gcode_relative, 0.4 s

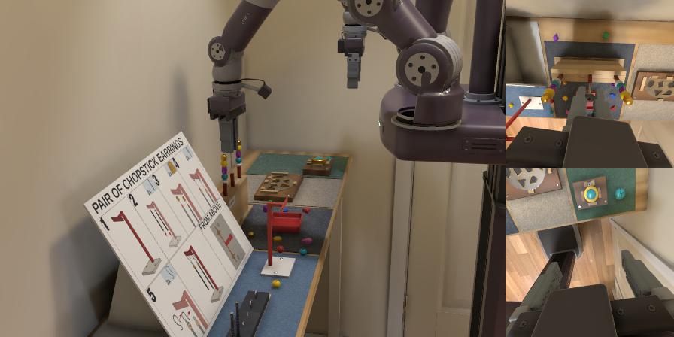R 239 -337 1082, 0 0 -100, 0 -100 0, 94. L 493 63 995, 0 0 -100, -16 -99 0, 14. Base. Camera 117 1372 1389, 23 -92 -31, -97 -23 -2

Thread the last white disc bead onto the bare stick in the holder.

T1 G91 G1 X-0.5 Y0.1 Z0.1
T2 G91 G1 X-1.9 Y-0.1 Z-38.1 A-0.2 B0.1 C0.0 S0.0
